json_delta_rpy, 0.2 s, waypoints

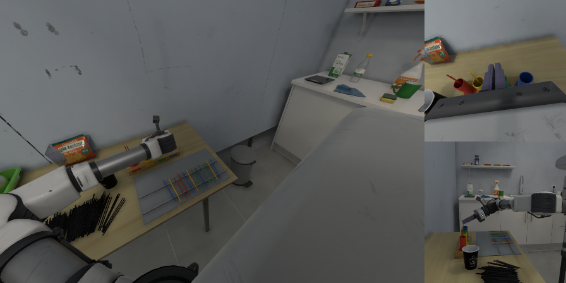R 827 -191 151, 90 -5 -43, -5 -100 0, 3. Base. Camera 234 -56 569, 58 -50 -64, -66 -75 0

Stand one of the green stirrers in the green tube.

{"arm": {"position": {"x": 0.5, "y": 0.2, "z": -0.9}, "rotation": {"roll": 0.0, "pitch": 0.2, "yaw": 0.0}, "grip": 0.12}, "base": {"forward": -0.1, "left": 0.1, "turn_left": 0.0}}
